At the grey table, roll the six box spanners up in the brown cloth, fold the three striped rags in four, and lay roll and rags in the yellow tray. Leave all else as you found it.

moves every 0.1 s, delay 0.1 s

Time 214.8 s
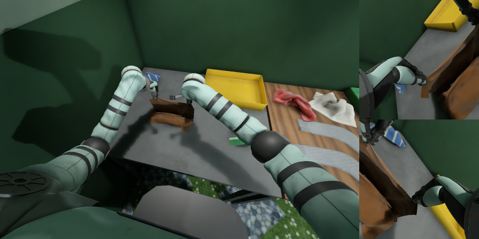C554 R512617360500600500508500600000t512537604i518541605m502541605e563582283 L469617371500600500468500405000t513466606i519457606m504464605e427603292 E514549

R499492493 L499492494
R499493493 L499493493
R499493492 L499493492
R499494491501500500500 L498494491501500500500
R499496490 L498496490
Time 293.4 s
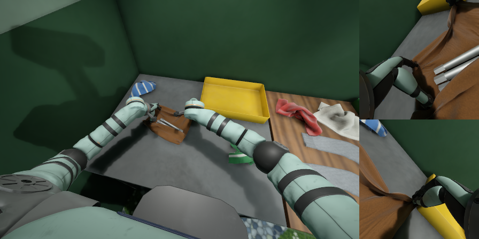C555 R511637362503598521515479597000t512536604i518543606m503540604e559590278 L458646359500600500469500405081t513514602i518409604m504402602e404605280 E514549

L500498496t500498501
L500498497
L500498497
L500498496
L500498496
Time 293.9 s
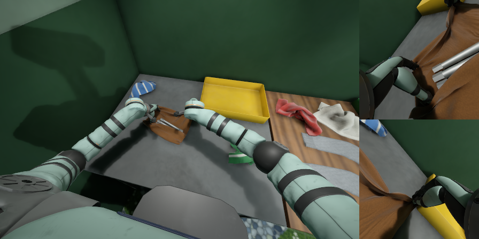C555 R511637363504598521515479597000t512536604i518543606m503540604e559590278 L458646358500600500469500405081t512511603i518411604m503410605e403605279 E514549

L500498496
L500499496
L499499497
L499498497
L500499496
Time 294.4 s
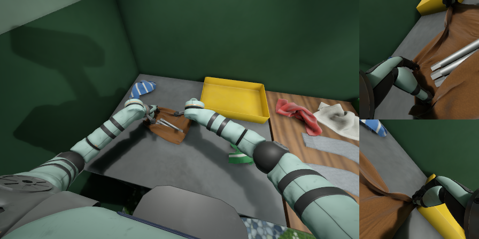C555 R511637363504598521515479597000t512536604i518543606m503540604e559590278 L457646357500600501469500405081t512510603i518411604m503410605e402605278 E514549

L500499496
L500499496
L500499496
L500499496m501502500
L500500497
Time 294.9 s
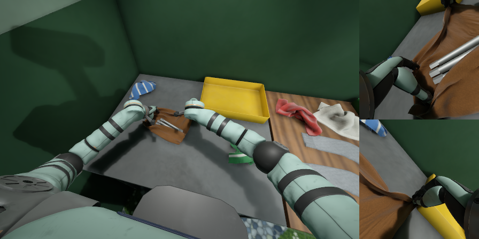C555 R511637363504598521515479597000t512536604i518543606m503540604e559590278 L457646355500600501469501405081t512510603i518411604m503409605e401605277 E514549

L500500497
L500500496
L500500496
L500500496m500503501
L500500496
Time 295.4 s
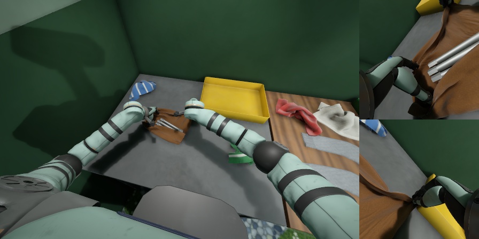C555 R511637363504598521515479597000t512536604i518543606m503540604e559590278 L457646354500600501469501405081t513510603i518411604m504409605e401606276 E514549

L500500496m500504501
hold
L500500498m500505501
hold
hold
L501499500498500501500m499505502
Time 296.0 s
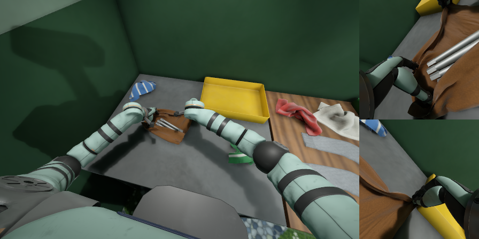C555 R511637363504598521515479597000t512536604i518543606m503540604e559590278 L457646353500600501469501405081t513510603i518411604m504409605e400606275 E514549

L501499502497500501500
L502498504496500501500
L502499505496500501500
L502500505497500501500
L502500505m500499500
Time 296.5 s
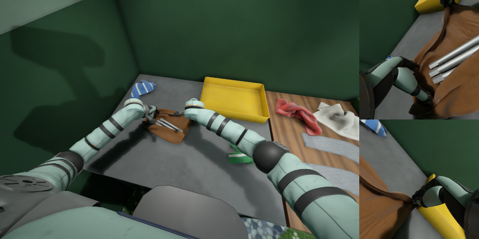C555 R511637363504598521515479597000t512536604i518543606m503540604e559590279 L457645355499600497469497405081t513510603i518411604m503415606e401605278 E514549

L502501506m500497500
L503501506m500496500
L503500505m500495500
L503500505m500495499
L503501506
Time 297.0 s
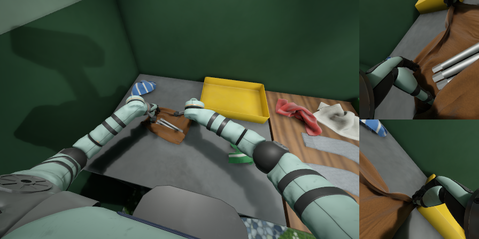C555 R511637363504598521515479597000t512536604i518543606m503540604e559590279 L458645358498600496469496405081t513510603i518411604m503412606e404604281 E514549

L503500506m501497499
L503500505
L503500505499500500500m501498500
L502499504
L502500502
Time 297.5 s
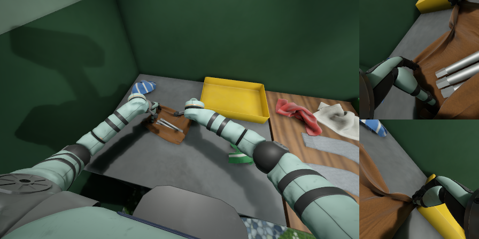C555 R511637363504598521515479597000t512536604i518543606m503540604e559590278 L459645362498600496469495405081t512510603i518411604m504409605e406604284 E514549

L502500501
Lm500500501
hold
Lm499501501
hold
R501499499 L501500500
R501500499 L502500502
R501500500 L503500504
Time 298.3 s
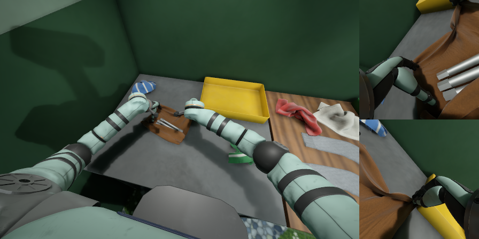C555 R511637363504598521515479597000t512536604i518543606m503540604e559590278 L460645363498600496469496405081t512510603i518411604m503410606e407603285 E514549

R501501500 L504500506
R501501500 L505500507
R501501500501500500500 L505501507m500499499
R501501501 L505501507m500498499
R502501501 L504500507m500497499
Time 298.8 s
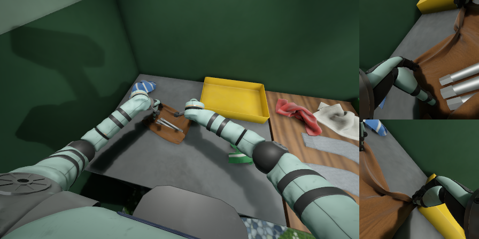C555 R511638363504598521515479596000t512536604i518543606m503540604e558591278 L462645366499600496469496405081t512510603i518411604m503413606e409603288 E514549

R501501500 L504500506m500496500
R501501500 L505500507m500496500
R501501500501500500500 L505500507
R501501500 L505500506m501496500
R501501500 L505500506
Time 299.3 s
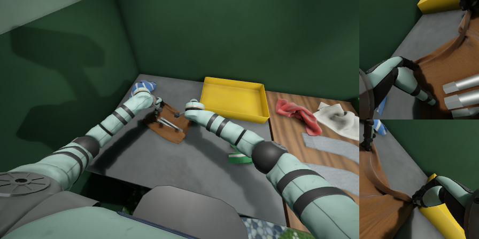C555 R511640364504597522515478596000t512536604i518543606m503540604e558591278 L464645370498600496469496405081t512511603i518411604m503411605e413602291 E514549

R501501500 L504500507
R501501500 L504500507
R501501500501500500500 L505500507
R501501500 L505500507
R502501500 L505500506
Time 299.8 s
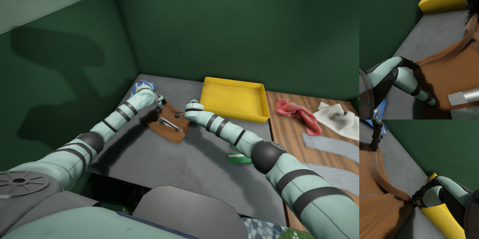C555 R511641364504597523515477596000t512536604i518543606m503540604e557591278 L466645374498600496469496405081t512511603i518411604m504410605e416601294 E514549

R501501500 L505500506
R501501500 L504500507
R501501500 L504500507m499498500
R501501500501500500500 L505500507m499499500
R501501500 L505500506
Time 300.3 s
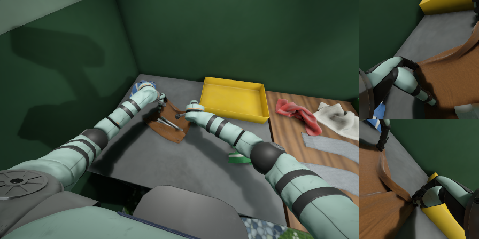C555 R512643365504597523515477596000t512536604i518543606m503540604e557591278 L468645378499600496469496405081t512511603i518411604m504409605e420599297 E514549

R501501500 L504500506
R501500500 L503500505
R501499500 L503500504
R501499500
Lm501499500
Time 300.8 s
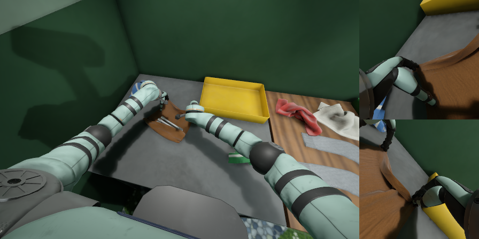C555 R512644365504597524515476596000t512536604i518543606m503540604e556591278 L470646382499600496469496405081t512510603i518411604m503410605e423598299 E514549

hold
hold
R502499498
R503499497
R503499496e504499500
R504499494e506500500
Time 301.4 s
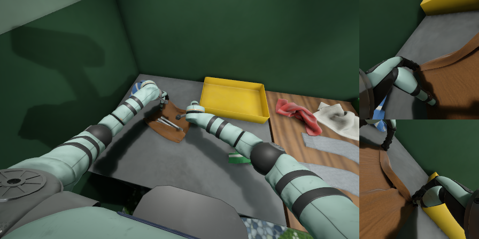C555 R512644365504597524515476596000t512536604i518543606m503540604e557591278 L470646382498600496469496405081t512510603i518411604m503410605e423598299 E514549

R504499494
R504499494 Lm500500501
R503499495
R503500497
Lm501500500
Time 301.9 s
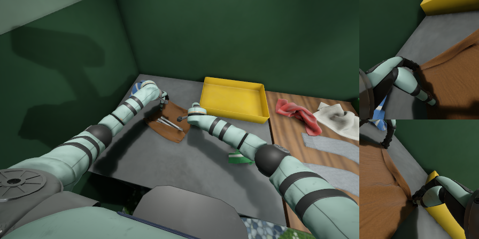C555 R514644362504597524515476596000t512536604i518543606m502540604e560592277 L470646382499600496469496405081t512510603i518411604m503410606e423598299 E514549

hold
R501498499t504528486i497480490m502493496
Rt503521491i498485493m501495497
Rt502519492i498487494m501495497
Rt502515494i498490496m499497498
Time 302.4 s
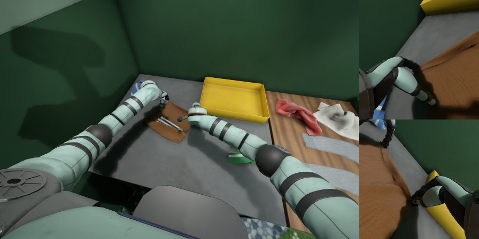C555 R514644362504597524515476596000t512535605i518543606m504541605e561593277 L470646382499600496469496405081t512510603i518411604m504410605e423598299 E514549

Rt501503498i499500499m500505500
Rt501492499i500509499m500511500
Rt501489500i500513501m500512501 Lm500501500
Rt501488500i500511499m500510500
Rt500493501i500505500m500505501
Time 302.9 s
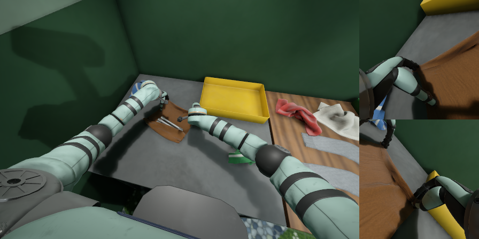C555 R514644362504597524515476596012t513528604i518553606m503552605e561593277 L470646382499600496469496405081t512510603i518411604m504410605e423598299 E514549

Rt500498500m500501500
Ri500499500
hold
Lm500501501
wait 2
R500496499t500496500i500504500m500504500 L500497498t500497501i500504501m500505500
R500493499 L500493498t500491501i500509501m500510500
R500488498 L500488498t500489501i500512501m500512500
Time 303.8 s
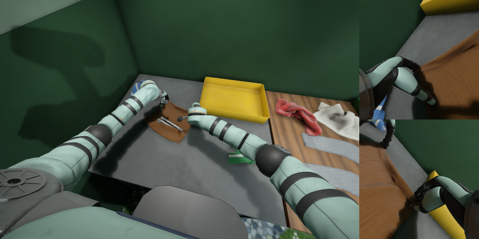C555 R514643362504597524515476596021t513522604i518556605m503556605e561593277 L469645382498600496469495405081t513509604i518414605m503413605e423598299 E514549

R500484496 L499483496t500488500i500512500m500512500
R497482491499501500500 L497480491500501500500t500489500i500510500m500512500
R493482485497502501500 L493480486501502500500t500488500i500510500m500512500
R488483478495502501500e498503498 L488482479502504499500t500487500i500511500m500512500
R484485471493502501500e495505497 L483485474502505499500t500488500i500511500m500511500
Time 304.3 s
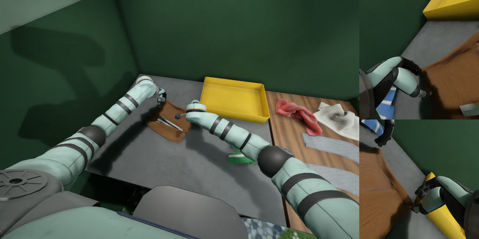C555 R512635357503598520517479596026t513520604i518558605m503559605e562593276 L467636377499600497467496406047t513491605i518431606m503432605e418597297 E514549

R481489467492503502500 L481489470502505499500t500491500i500505500m500505500
R480493465492504502500 L481492468501506499500t500497500i500504500m500504500
R481498464493506501500 L481497466501506500500t500501500m500501500
R482504465494507501500 L481502466501505500500t500496499i500506499m500503499
R484507467494507501500e483512488 L484505467500505500500t500498500i500501500m500501500
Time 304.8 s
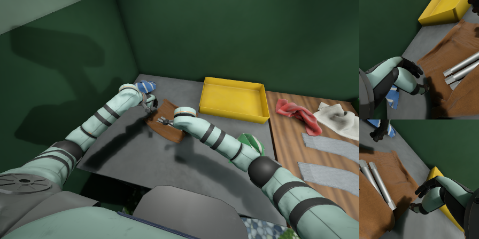C555 R501632339501600507525493596026t513520604i518558605m503559605e557600271 L456633360500600501457501410029t513482605i518441606m503440605e401599285 E514549

R486508471495507501500e489505494 L486506471499505500500
R490507479497505501500e493502497 L490505479499503500500
R494504486498503500500e495500499 L494503486499502500500i500499500
R498501493 L498501493
hold
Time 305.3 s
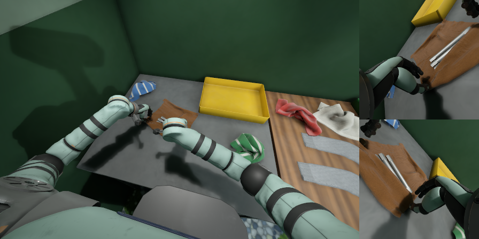C555 R495636327500600500534499594026t513520604i518558605m503559605e551604267 L450636349500600500451500413026t513480605i518441606m503441605e391599274 E514549

hold
hold
R501502499 L500502498t500499500i500501500
R502506498e506497505 L500505497t500495499i500504499m500502499
R504509498e509494508 L501509497t500498500i500502500m500502500
R504511499500500501500e507496504 L502512498
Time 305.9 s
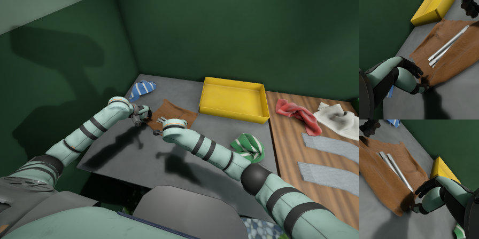C555 R495639327501600500534499594026t513520604i518558605m503559605e553603268 L450638348500600500451500413023t513478604i518443605m503442605e391600272 E514549

R503510499e504498501 L501510498t500501500
R502508499 L501507497
R501506499 L501506498
R501505499 L500505499
R500505499 L500505499
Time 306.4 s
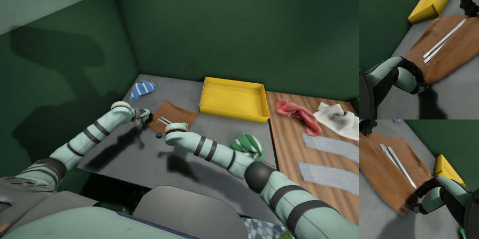C555 R496644327500600500535500594026t513520604i518558605m503559605e554603268 L451644348500600500451500413022t513478604i518443606m503443605e392602271 E514549

R501504499 L501504499
R501503498 L501502499
R501502498 L500501499
L500501499
Lm500499500
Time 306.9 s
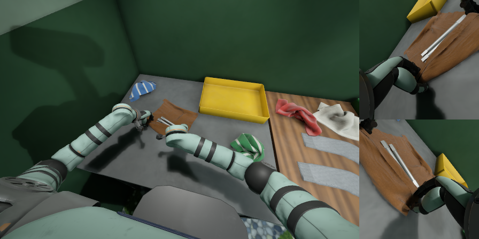C555 R496646327500600501534500594026t513520604i518559605m503559605e554603268 L451646348500600500451500413022t513478604i518443606m503443605e393602270 E514549

hold
Rt500499500i500501500
Rt500502500i500498500m500497500 Lt500498500i500503500m500501501
Rt500504500i500496500m500495500 Lt500495500i500506500m500504501
Rm500495500
Rt500504500i500495500m500495500 Lt500496500i500506499m500504500
R500501499t500503500i500495500m500495500 Lt500496500i500506499m500505500
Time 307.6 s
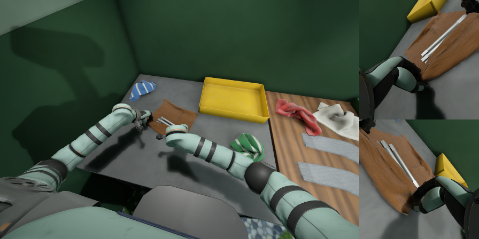C555 R499648330500600501535500594018t513524604i518555605m503554605e557605271 L453648352500600500451500413013t513474604i518448606m504448605e395604274 E514549

Rt500503500i500495500m500495500 Lt500496500i500506500
Rt500503500i500495500m500495500 Lt500496500m500504501
Rt500504500i500495500m500495500 Lt500496500i500505500m500504501
Rt500504500i500495500m500495500 Lt500495500i500506499m500504500
Rt500504500i500495500m500494500 Lt500495500i500506499m500504500
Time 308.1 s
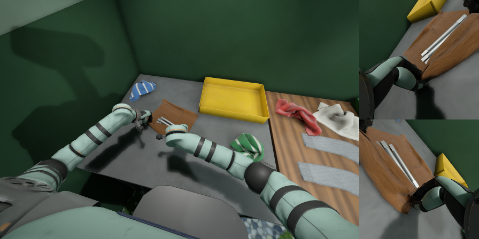C555 R499648331500600501535499594007t513528604i518548605m503546606e557605271 L453648352500600500451500413002t513470605i518455606m504455605e395604274 E514549

Rt500504500i500495500m500494500 Lt500494500i500506499m500504501
Rt500505500i500494500m500494500 Lt500495499i500506498m500504500
Rt500506500i500494499m500495499 Lt500498499i500506498m500505500
Rt500507499i500493498m500496499 Lt501488497i499506498m500502499
Rt500510497i499493498m501495498 Lt502475490i498513494m500505496
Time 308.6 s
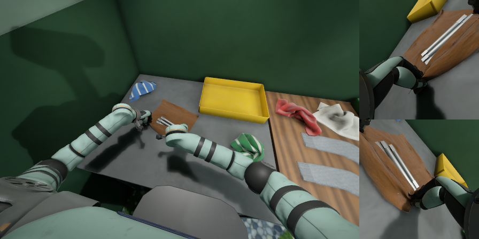C555 R499648331500600501535500594000t513530605i518544606m503541606e556605272 L453648352500600500451500413000t513471606i519458605m503459605e395604275 E514549

Rt502523490i498484493m501491495 Lt504464482i497521489m501509494
Rt504534482i497477488m502487492 Lt505462478i498524486m501510493
Rt505537479i497475486m501486491 Lm502510494
hold
R502501501 L502500501
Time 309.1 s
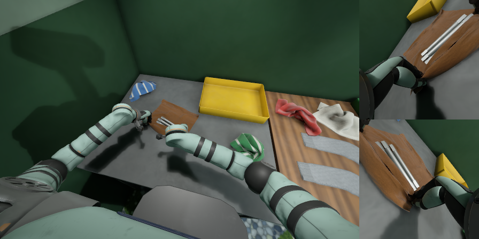C555 R499648331500600500535500594000t513531605i518543606m503538605e557605272 L453648352500600500451500413000t513468605i517457606m503460604e395604275 E514549

R502501502t504535480 Li497524487
R502501503m501495497 L502500502
R502501503 L502500502
R502501503 L502500502t505462479
R502501502 L502500502
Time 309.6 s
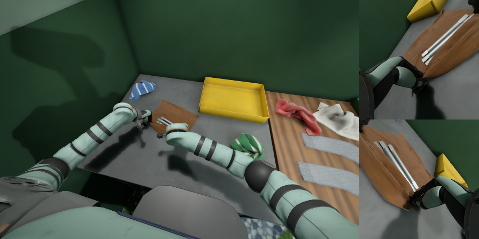C555 R499648332500600500534500594000t512533604i518543606m504532602e557604272 L454648353500600500451500413000t513468605i518458606m503460604e396605276 E514549

R503501502 L503500502
R503501503 L503500502
hold
Lt505462478i496524486
hold
L500500500
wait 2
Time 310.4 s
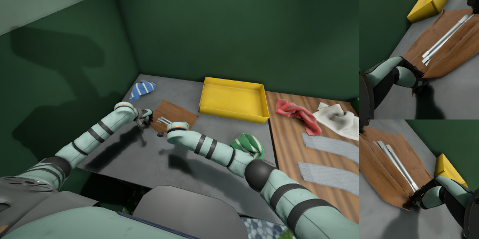C555 R500648333500600500535500594000t512533604i518543606m504532602e557604273 L454648354500600500451500413000t513468605i518458606m503460604e397605277 E514549

R501500499 L501499500
R501499499 L501498500
R501497499 L501497500
R501495499 L501495499
R501494498 L502493499m502509495
R500493497 L502492500
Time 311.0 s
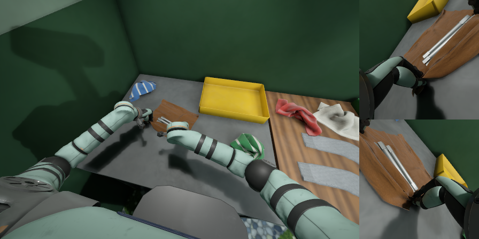C555 R497645330500600500534500594000t512533604i518543606m504532602e554602269 L452645350500600500451500413000t513468605i518457606m503461604e394602273 E514549

R500492498 L502491500
R500492498 L502492500
R500492497 L502492501
R500492497 L502491501
R500492497e500498503 L502491501
